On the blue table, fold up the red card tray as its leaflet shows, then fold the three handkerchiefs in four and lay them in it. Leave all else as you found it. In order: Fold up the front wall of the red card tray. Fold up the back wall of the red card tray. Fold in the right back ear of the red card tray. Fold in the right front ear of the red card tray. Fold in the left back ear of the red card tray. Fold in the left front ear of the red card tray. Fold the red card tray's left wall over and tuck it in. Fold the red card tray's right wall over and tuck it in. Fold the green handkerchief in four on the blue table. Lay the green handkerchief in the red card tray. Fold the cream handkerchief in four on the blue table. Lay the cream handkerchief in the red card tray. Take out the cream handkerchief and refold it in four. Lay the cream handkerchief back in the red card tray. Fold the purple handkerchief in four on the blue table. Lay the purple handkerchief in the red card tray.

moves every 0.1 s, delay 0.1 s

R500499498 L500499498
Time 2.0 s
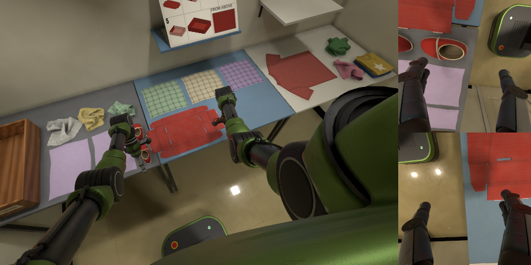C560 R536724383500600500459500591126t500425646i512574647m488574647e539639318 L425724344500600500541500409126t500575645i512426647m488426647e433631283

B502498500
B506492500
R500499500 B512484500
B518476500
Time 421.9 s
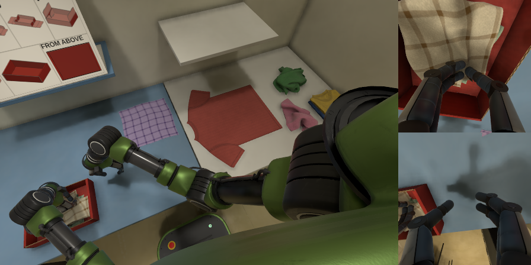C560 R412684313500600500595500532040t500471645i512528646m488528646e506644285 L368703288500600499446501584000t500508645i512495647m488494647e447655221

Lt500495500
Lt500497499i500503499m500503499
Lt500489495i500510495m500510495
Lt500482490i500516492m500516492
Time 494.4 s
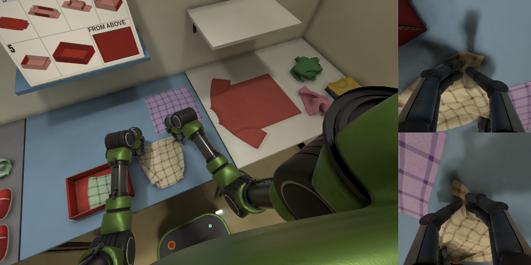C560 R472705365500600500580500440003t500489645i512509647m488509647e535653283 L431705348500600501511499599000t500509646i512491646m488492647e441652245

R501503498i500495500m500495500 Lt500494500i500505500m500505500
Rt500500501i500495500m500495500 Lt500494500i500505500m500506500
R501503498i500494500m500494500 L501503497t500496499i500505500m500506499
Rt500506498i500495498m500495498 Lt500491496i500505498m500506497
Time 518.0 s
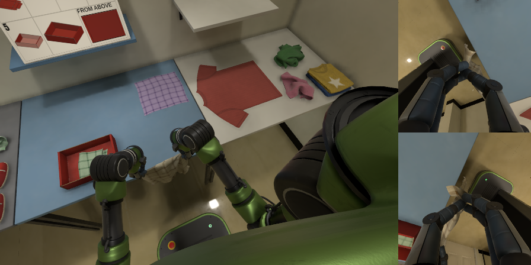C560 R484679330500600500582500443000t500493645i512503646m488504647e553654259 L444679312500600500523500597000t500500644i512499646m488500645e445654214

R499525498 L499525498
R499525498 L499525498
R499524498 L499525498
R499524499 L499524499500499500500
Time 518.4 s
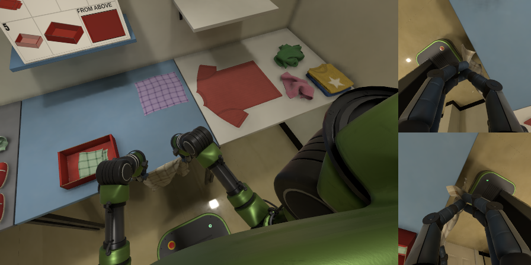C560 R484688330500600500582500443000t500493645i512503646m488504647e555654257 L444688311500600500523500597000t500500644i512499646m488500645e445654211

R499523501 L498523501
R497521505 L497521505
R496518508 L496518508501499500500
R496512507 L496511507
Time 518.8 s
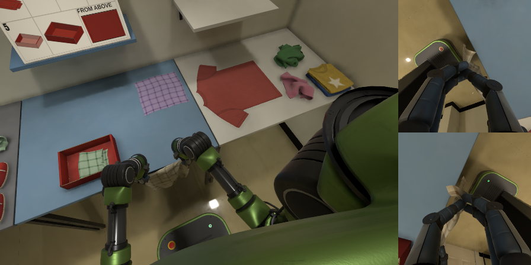C560 R483696331500600500582500443000t500493645i512503646m488504647e554654258 L443697312500600500522500598000t500500644i512499646m488500645e445654211

L498505504
hold
hold
hold
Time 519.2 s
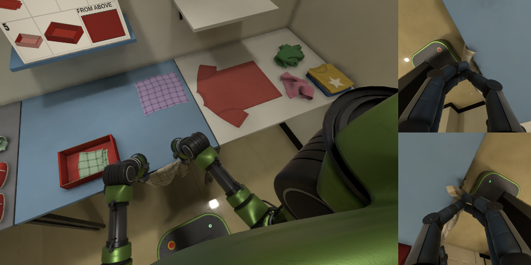C560 R482699332500600500582500443000t500493645i512503646m488504647e554654258 L442699314500600500521500598000t500500644i512499646m488500645e446654211

hold
hold
hold
hold
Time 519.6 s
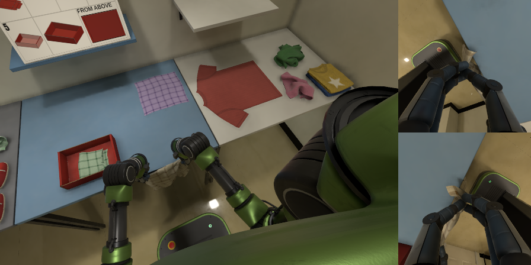C560 R482699332500600500582500443000t500493645i512503646m488504647e554654258 L442699314500600500521500598000t500500644i512499646m488500645e445654211

hold
hold
hold
hold
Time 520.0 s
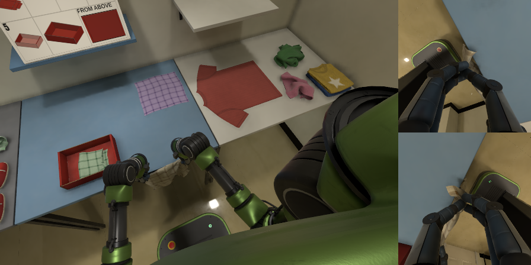C560 R482699332500600500582500443000t500493645i512503646m488504647e554654258 L442699314500600500521500598000t500500644i512499646m488500645e445654211

hold
hold
hold
hold
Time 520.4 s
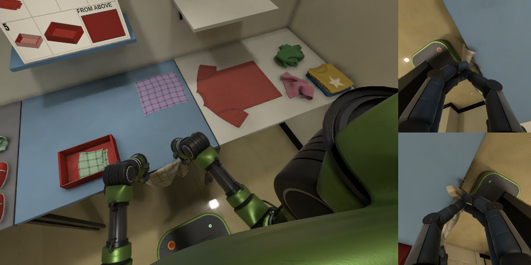C560 R482699332500600500582500443000t500493645i512503646m488504647e554654258 L442699314500600500521500598000t500500644i512499646m488500645e445654211

hold
hold
hold
hold
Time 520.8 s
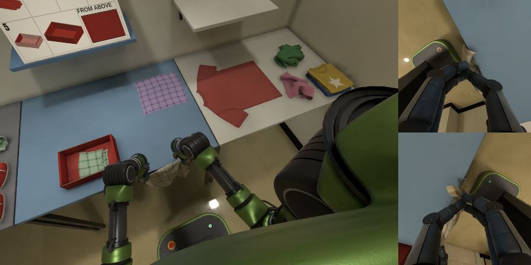C560 R482699332500600500582500443000t500493645i512503646m488504647e554654258 L442699314500600500521500598000t500500644i512499646m488500645e445654211

hold
hold
hold
hold
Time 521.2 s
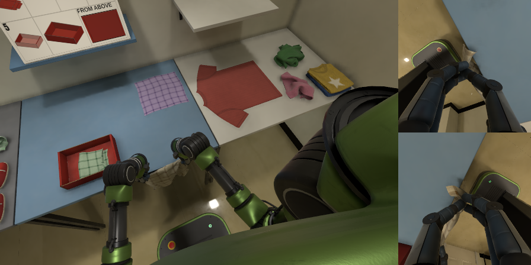C560 R482699332500600500582500443000t500493645i512503646m488504647e554654258 L442699314500600500521500598000t500500644i512499646m488500645e445654211

hold
hold
R500500501 L499500501
R498500504 L498501503
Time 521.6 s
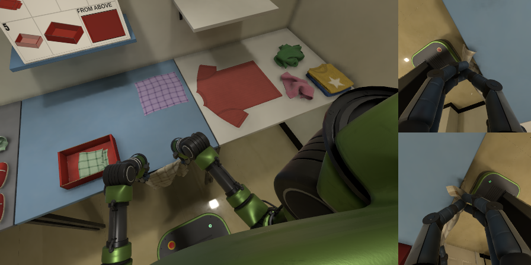C560 R482699332500600500582500443000t500493645i512503646m488504647e554654258 L442699314500600500521500598000t500500644i512499646m488500645e445654211

R497501507 L497502507
R495502511500501500500 L495502511500499500500
R494504513 L494502514
R493504516 L493503516
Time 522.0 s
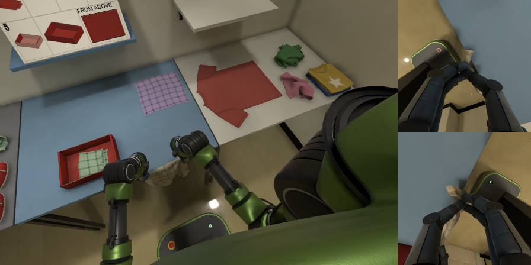C560 R481699335500600500582500443000t500493645i512503646m488504647e552654260 L441699316500600500521500598000t500500644i512499646m488500645e445654214

R492502517500501500500 L492503517
R492501517 L492502518500499500500
R492500517 L492500518
R492500518 L492500518500499500500
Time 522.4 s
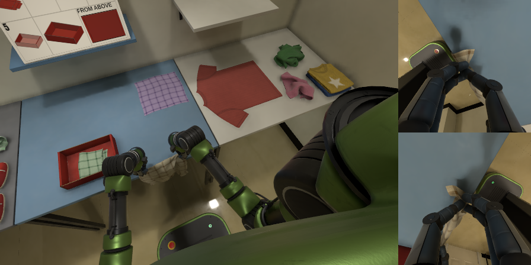C560 R478700341500600500581500442000t500493645i512503646m488504647e547655266 L438701323500600500520500598000t500500644i512499646m488500645e445655222

R492500518 L492499517
R492500518 L492499517500499500500
R492500518 L492499518
R492499518 L492500518
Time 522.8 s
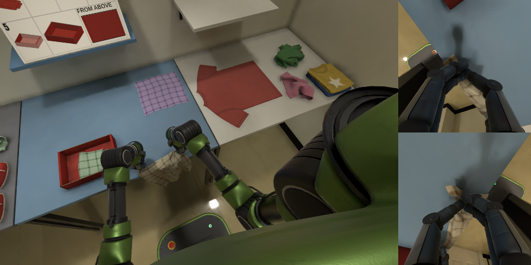C560 R475701347500600500581500442000t500493645i512503646m488504647e544655270 L435701329500600500519500598000t500500644i512499646m488500645e444655227

R492499518 L492500518501499500500t500505502i500497501m500496501
R492499518 L492500517
R492499518 L492499518m500497501
R492499518 L492499518500499501500t500496498i500504498m500504499
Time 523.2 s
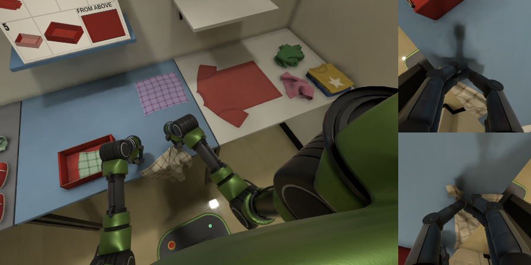C560 R472701354500600500581500442000t500493645i512503646m488504647e538654277 L432701336500600500518500598000t500503645i512496647m488497646e443654234

R492499518 L492499518
R492500517 L492499518500499500500t500499499i500502499m500501499
R492499518 L491500517500499500500t500502500i500499500m500499500
R492500517 L492499518m500498500
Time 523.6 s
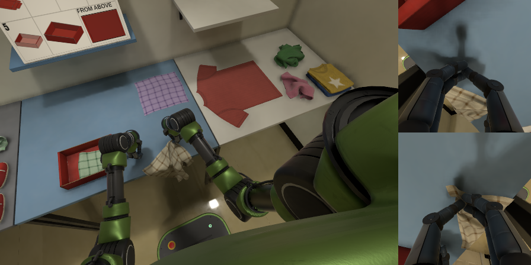C560 R469701361500600500581500442000t500493645i512503646m488504647e535653282 L429701343500600500517500599000t500503645i512497646m488498646e441653241

R491499518 L492499517500499500500t500501500m500499500
R491499518 L492499518t500500499i500501500
R492499518 L492500518501499500500
R492499518 L492500518501499500500
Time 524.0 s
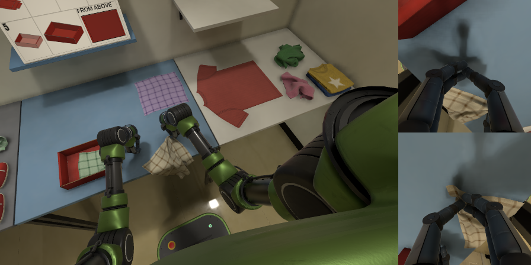C560 R466701367500600500581500442000t500493645i512503646m488504647e531651288 L426701349500600500516500599000t500504644i512497646m488497646e440651248

R492499518 L492499518
R492499518 L492499517500499500500
R492499518 L492499517
R492500517 L492499517500499500500
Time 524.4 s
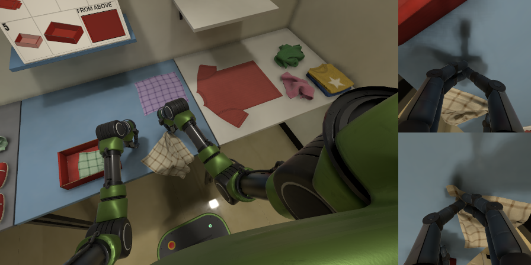C560 R463701374500600500581500442000t500493645i512503646m488504647e527649294 L423701355500600500515500599000t500504644i512497646m488497646e438649254

R492500517 L492499518
R492500517 L492500518501499500500
R492500518 L492501518
R492500518 L492500517500498501500i500499500
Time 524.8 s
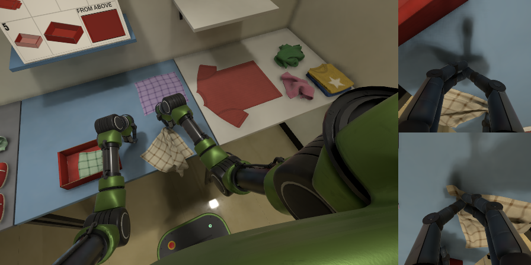C560 R461701379500600500581500442000t500493645i512503646m488504647e524647298 L421701361500600500514500599000t500504644i512497646m488497646e437647259

R492501518 L492500518
R492501517 L492501517
R492500518 L492501518501499500500
R492500518 L492501517
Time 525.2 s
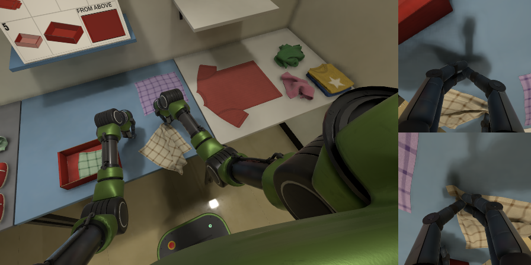C560 R457702387500600500581500442000t500493645i512503646m488504647e520643305 L417702368500600499512501599000t500504644i512497646m488497646e434642267

R493500518 L492500517t500501500m500499500
R493501517 L492500517500499500500
R493501515 L493500516500499500500
R494500513 L494500514m500498501
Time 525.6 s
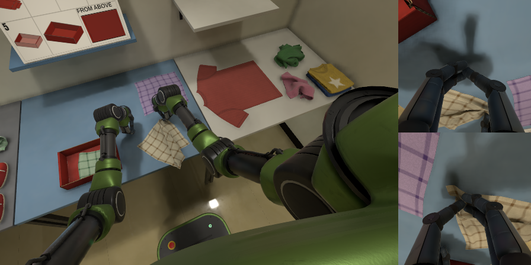C560 R455703393500600500581500442000t500493645i512503646m488504647e516638311 L414703375500600500511500599000t500504644i512497646m488497645e432638274

R495499511 L495500511
R497499508 L496500507500499500500
R498499504
L500499501
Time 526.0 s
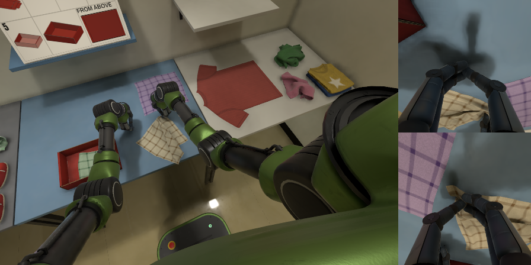C560 R453703397500600500581500442000t500493645i512503646m488504647e515636314 L413703378500600500510500599000t500505643i512497646m488497646e431635277

hold
hold
hold
L502497497t500501500
L505496495t500504501i500496501m500495501
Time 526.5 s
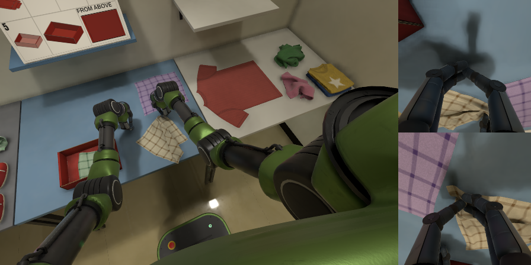C560 R453703397500600500581500442000t500493645i512503646m488504647e514635315 L413703379500600500510500600000t500505643i512497646m488497646e431635278

L509494491501499500500t500511501i500490501m500489501
L513492488t500514501i500486501m500486501
L517491485500498500500t500511501
L519490484500498500500
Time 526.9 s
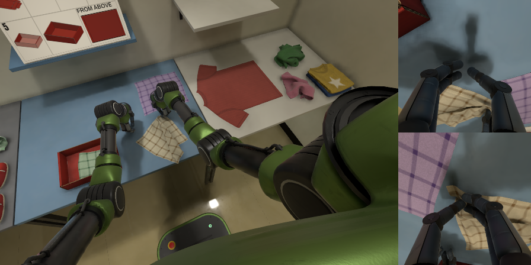C560 R453703397500600500581500442000t500493645i512503646m488504647e514636315 L417701375500600500508500600015t500517645i512485647m488484647e434639273

L521492483500497500500t500501501m500498500
L522496482
L522500482500498500500t500499500i500501500m500501500
L522503482500498500500
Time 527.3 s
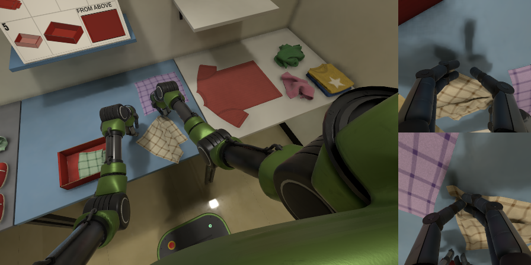C560 R453703397500600500581500442000t500493645i512503646m488504647e514635315 L424699370500600501506499600019t500518646i512483647m488482647e437643266

L522504482
L521505483500498500500
L518507485t500499501m500501500
L514509488t500499501
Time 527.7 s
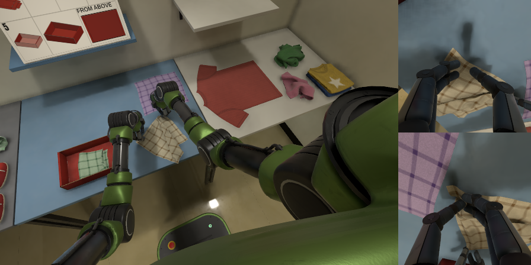C560 R453703397500600500581500442000t500493645i512503646m488504647e514635315 L431701364500600501503499600017t500518645i512484647m488483647e440647260

L509509492t500499500
L505508496
L503505498
hold
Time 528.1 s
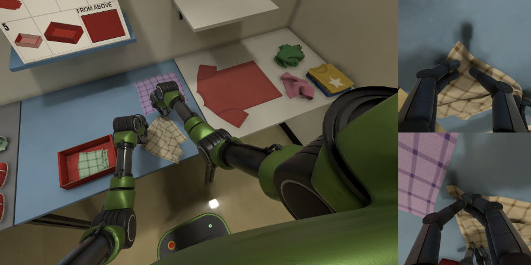C560 R453703397500600500581500442000t500493645i512503646m488504647e514635315 L434704362500600501503499600016t500517645i512484647m488484647e441647258

hold
L500500499
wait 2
L500501499
L500502499
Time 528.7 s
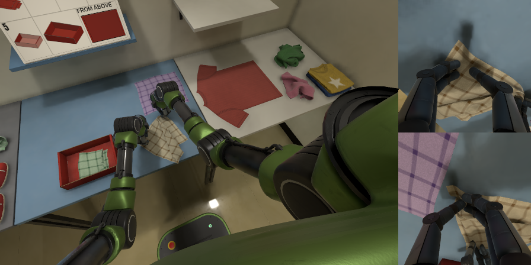C560 R453703397500600500581500442000t500493645i512503646m488504647e514635315 L434704362500600501503499600016t500517645i512484647m488484647e441648258

L500503499
hold
L500502499
hold
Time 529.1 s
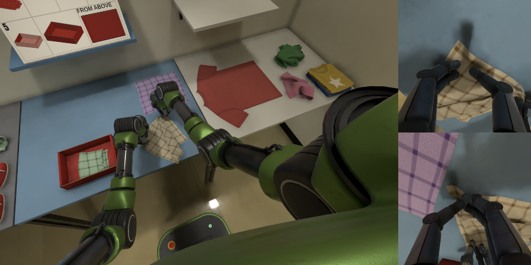C560 R453703397500600500581500442000t500493645i512503646m488504647e514635315 L434705362500600501503499600016t500517645i512484647m488484647e441648258

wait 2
L499502499500501500500
L496501500500502500500
L493501501500504500500
L489501502500506500500i500499500
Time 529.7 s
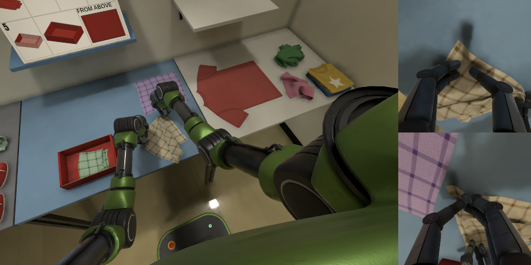C560 R452703398500600500581500442000t500493645i512503646m488504647e514635315 L433705363500600501504499600015t500517645i512484647m488484647e441647259

L486501503500508500500
L484501504500510500500
L484501505500511500500t500501500
L483501505500511500500m500499500
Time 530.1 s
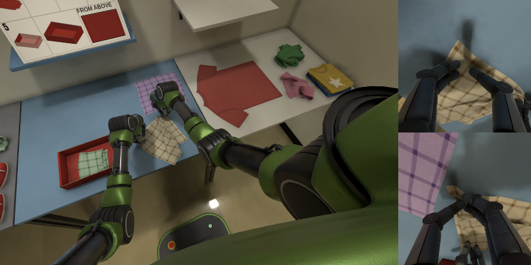C560 R452703398500600500581500442000t500493645i512503646m488504647e514635315 L429705364500600500513500599015t500517645i512484646m488485647e439646261

L484501506499511500500
L484501506499511500500
L485501508500511500500
L485501508500511500500t500501501
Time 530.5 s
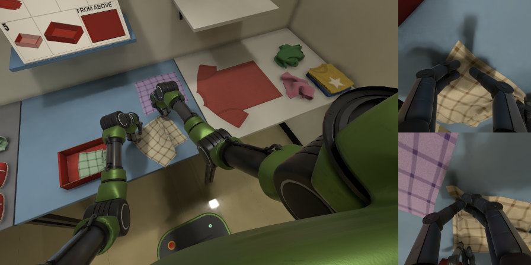C560 R452703398500600500581500442000t500493645i512503646m488504647e514635315 L424705366500600500526500597016t500517645i512484646m488484646e436644265

L486501509500512500500
L486501510500512500500
L486501511500512501500
L486501510500511501500
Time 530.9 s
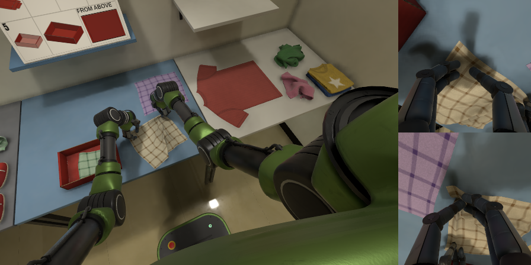C560 R452703397500600500581500442000t500493645i512503646m488504647e514635315 L419705370500600500539500592016t500517645i512484646m488484646e433641270

L487501509500511500500
L489501508500510500500
L491501506500508500500
L494501504
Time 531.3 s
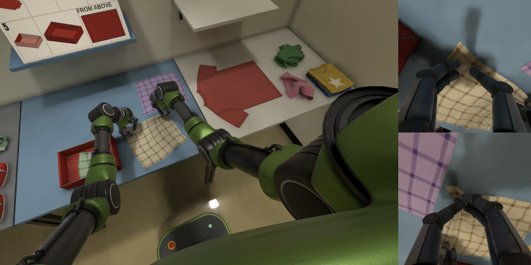C560 R452703397500600500581500442000t500493645i512503646m488504647e514635315 L414705374500600500551500586017t500518646i512484646m488484646e429636276

L496501501500503500500
hold
Lt500499500
hold
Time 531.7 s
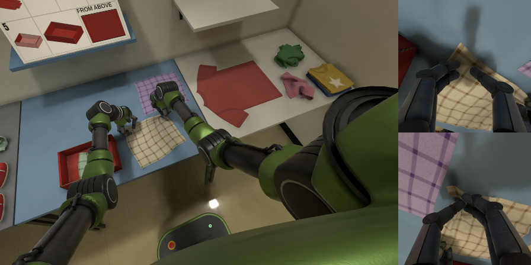C560 R452703397500600500581500442000t500493645i512503646m488504647e514635315 L413705375500600501555499583018t500519646i512484646m488484646e428634278

hold
R501500499 L499501499t500498499
R501503499 L499501500499500501500
R501505499 L498501501t500497499
R501506499 L498501503
